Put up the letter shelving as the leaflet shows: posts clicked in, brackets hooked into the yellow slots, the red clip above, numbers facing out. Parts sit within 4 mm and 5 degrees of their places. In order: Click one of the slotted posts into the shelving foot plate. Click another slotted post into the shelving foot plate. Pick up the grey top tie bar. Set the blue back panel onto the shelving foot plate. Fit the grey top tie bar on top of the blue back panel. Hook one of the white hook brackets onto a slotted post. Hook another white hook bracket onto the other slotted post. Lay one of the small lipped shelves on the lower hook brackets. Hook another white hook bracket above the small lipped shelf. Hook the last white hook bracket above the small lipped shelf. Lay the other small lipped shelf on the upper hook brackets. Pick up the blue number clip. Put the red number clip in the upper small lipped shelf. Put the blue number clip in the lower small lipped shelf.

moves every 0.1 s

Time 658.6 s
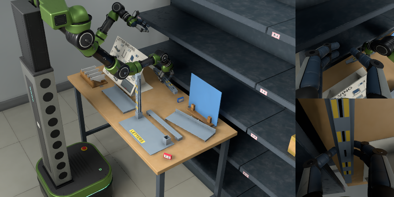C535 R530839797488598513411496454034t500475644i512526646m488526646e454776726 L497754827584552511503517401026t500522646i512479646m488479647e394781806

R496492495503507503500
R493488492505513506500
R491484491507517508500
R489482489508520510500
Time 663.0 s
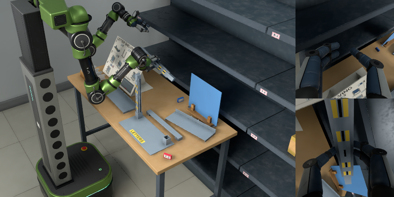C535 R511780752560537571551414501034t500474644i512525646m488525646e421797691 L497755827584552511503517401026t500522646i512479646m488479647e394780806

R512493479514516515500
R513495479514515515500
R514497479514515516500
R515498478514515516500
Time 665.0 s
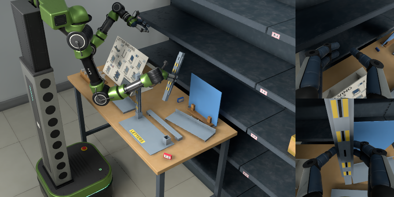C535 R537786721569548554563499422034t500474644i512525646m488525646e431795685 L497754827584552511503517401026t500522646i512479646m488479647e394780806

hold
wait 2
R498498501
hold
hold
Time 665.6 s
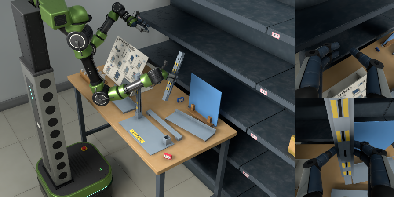C535 R537786721569548554563498422034t500474644i512525646m488525646e431795685 L497754827584552511503517401026t500522646i512479646m488479647e394780806

hold
hold
R505502494505504505500
R512506487510508511500
R518509481514511515500
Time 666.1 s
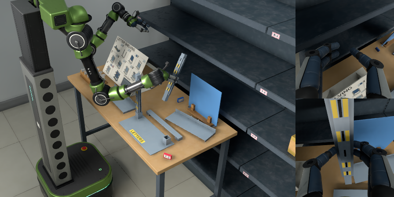C535 R539787719568550554559507419034t500474644i512525646m488525646e432795684 L497754827584552511503517401026t500522646i512479646m488479647e394780806

R519511479515512517500
R519511479515512517500
R517510481514512516500
R514508484512510513500
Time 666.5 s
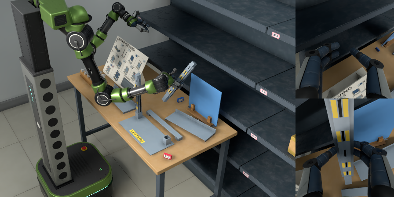C535 R546791713565553554544531416034t500474644i512525646m488525646e435794682 L497754827584552511503517401026t500522646i512479646m488479647e394780806

R510506488509508510500
R506503492506505506500
hold
hold
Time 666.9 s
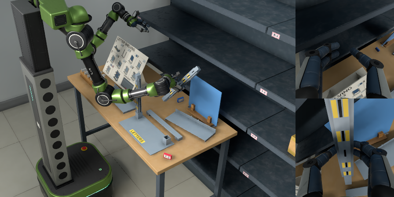C535 R548793710564554554537539416034t500474644i512525646m488525646e437793681 L497754827584552511503517401026t500522646i512479646m488479647e394780806

hold
hold
B500499497
B499497487
B498495472
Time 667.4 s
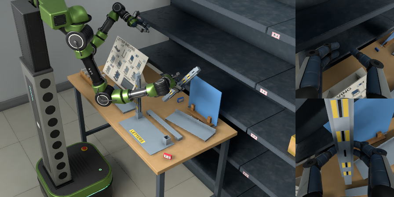C535 R548793707565554553536539415034t500474644i512525646m488525646e436793680 L498755825585552510501517401026t500522646i512479646m488479647e395780805

L499499498 B496492458
B495489446
B494487437
B493486429
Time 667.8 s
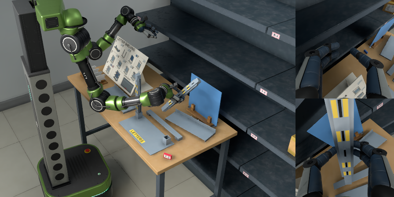C535 R544793675573554542523539411034t500474644i512525646m488525646e430793664 L513755799585552497486517402026t500522646i512479646m488479647e408781795

B493486426
R498498500500500500500 B493486426
B493486429
B494487434
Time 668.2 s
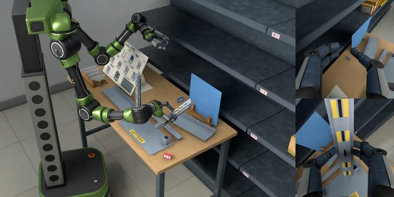C535 R532793635579554528505540408034t500474644i512525646m488525646e416793644 L525755762583552481468517407026t500522646i512479646m488479647e423781776

B495489443
B496491455
Rt500526491 B497494469
B499497484
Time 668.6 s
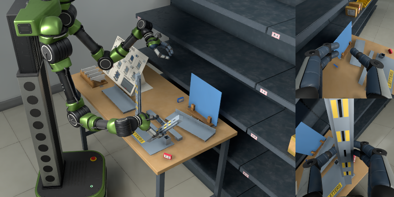C535 R516793602583554515490540409034t500474644i512525646m488525646e406793633 L530754730579553468453517413026t500522646i512479646m488479647e431781763

hold
hold
hold
hold
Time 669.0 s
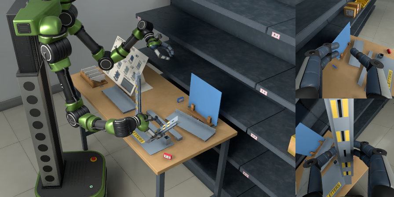C535 R516793602583554514489539409034t500474645i512525646m488525646e405793633 L531755729578552467453517414026t500522646i512479646m488479647e431781762

hold
hold
hold
hold
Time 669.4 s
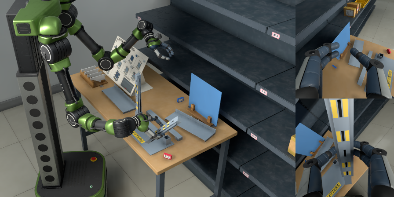C535 R516793601583554514489540409034t500474645i512525646m488525646e405793633 L530754728579552467453517414026t500522646i512479646m488479647e431781762

R500498506499498498500
R500498512498496495500
R502499520496493492500
R503499527495491489500
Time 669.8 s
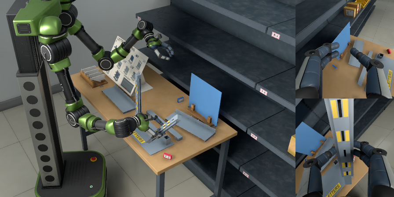C535 R516793604584551516494538408034t500474645i512525646m488525646e405794634 L531755728579552467453517414026t500522646i512479646m488479647e431781762

R504498534494488487500
R505499539493486485500
R505499542492485483500
R506499543492484482500
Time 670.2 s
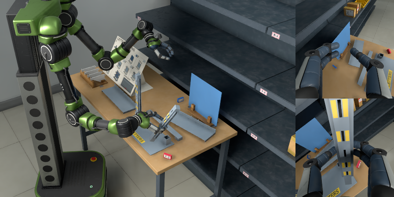C535 R518793616589540525513530406034t500474645i512525646m488525646e404794636 L531755728579552467453517414026t500522646i512479646m488479647e431781762

R506498543492484482500
R505498543492484482500
R505498543492485483500
R505499543492485483500
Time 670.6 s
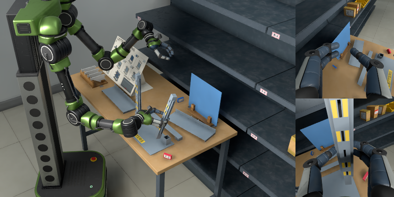C535 R521792630590525537534517407034t500474645i512525646m488525646e405794638 L531755728579552467453517414026t500522646i512479646m488479647e431781762

R505499540492486484500
R505501536493487485500
R505508529495490489500
R505516522497493492500
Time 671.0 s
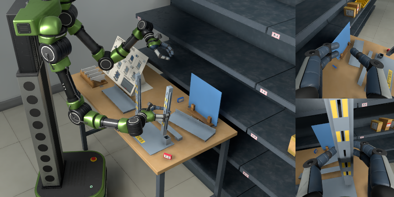C535 R523793642587513548548503413034t500474645i512525646m488525646e407794640 L531755729579552467453517414026t500522646i512479646m488479647e431781762

R503520514498496496500
R502519508
R501512503499499499500
hold
